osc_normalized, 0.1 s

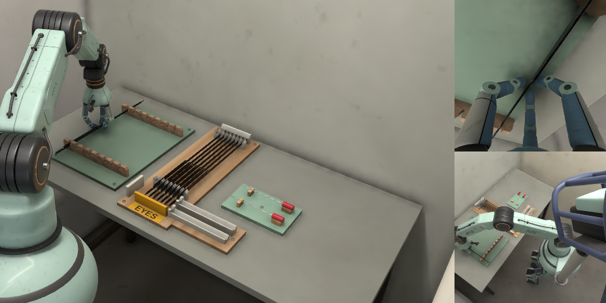R 597 161 27, 0 0 -100, 29 96 0, 19, tips 0 -17 146, 16 9 146, -15 9 146. Base. Camera -728 -626 989, 79 20 -58, 28 -96 5

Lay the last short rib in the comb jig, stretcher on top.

[0.000, 0.000, 0.000, 0.000, 0.000, 0.000, 0.81, 0.000, 0.031, 0.000, -0.020, -0.016, -0.002, 0.025, -0.012, 0.000, 0.000, 0.000, 0.000]
